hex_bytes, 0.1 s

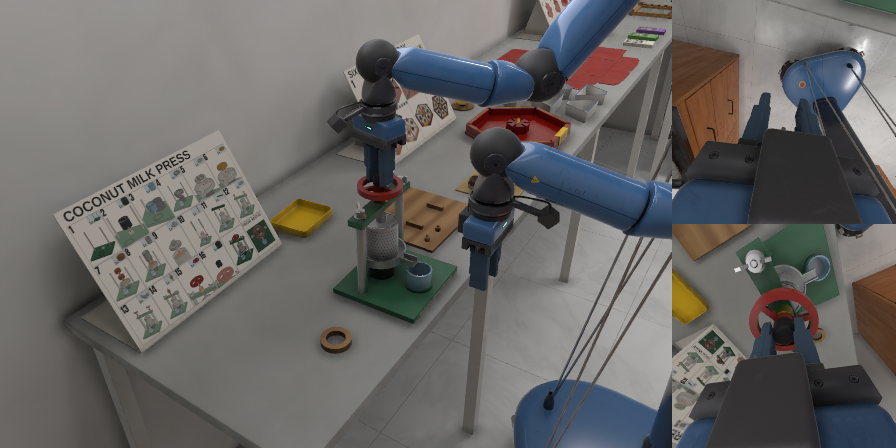R 55 539 1017, 0 100 0, 64 0 -77, 27. L 213 613 788, 0 100 0, 57 0 82, 34. Base. Camera 788, -3 54 84, 100 6 0

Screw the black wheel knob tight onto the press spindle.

7FE7FB8028008018CD8EF800800800800800800A2C800800800
